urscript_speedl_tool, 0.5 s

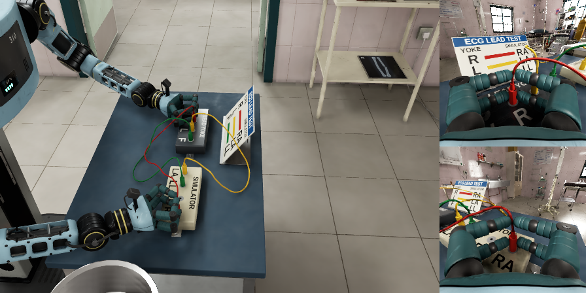R -94 735 663, 91 0 42, 42 -1 -91, 2, tips 19 -9 109, 19 9 109, -19 13 108, -19 -13 109. L -74 736 1035, 85 -1 -53, -53 3 -84, 2, tips 19 10 110, 19 -8 109, -19 -13 109, -19 13 108. Base. Camera 806, 0 64 76, 100 0 0

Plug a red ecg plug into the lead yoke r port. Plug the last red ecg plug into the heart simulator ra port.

speedl(in_tool([0.034, 0.000, -0.060, 0.00, 0.00, 0.00]), a=5) # right
rq_move(152) # right
set_thumb([0.000, -0.018, 0.002]) # right
set_index([0.000, 0.018, 0.003]) # right
set_middle([0.000, 0.016, 0.005]) # right
set_ring([0.000, -0.015, 0.005]) # right
speedl(in_tool([0.033, -0.002, -0.060, 0.00, 0.00, 0.00]), a=5) # left
rq_move(154) # left
set_thumb([0.000, 0.019, 0.002]) # left
set_index([0.000, -0.020, 0.004]) # left
set_middle([0.000, -0.015, 0.004]) # left
set_ring([0.000, 0.016, 0.004]) # left
set_base([0.000, 0.000, 0.000])
